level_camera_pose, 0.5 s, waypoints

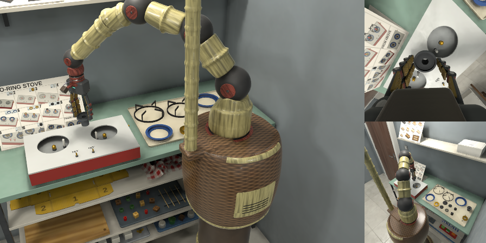R -452 896 1430, 1 100 0, 88 -1 -48, 66. Base. Camera 1079, 0 55 84, 100 -1 0
R387724607501600500588499452066 B500500500

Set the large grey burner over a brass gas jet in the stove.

R355726585501600500585500447055
